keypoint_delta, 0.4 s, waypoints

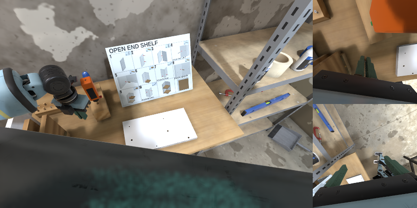R 471 307 197, 1 100 0, 12 -1 -99, 110. L -311 511 319, -1 100 0, 99 1 -14, 6. Base. Head 9 53. Camera 627, 0 80 60, 100 0 0

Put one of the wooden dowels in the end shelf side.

R500500500 L645500463493500498507500503
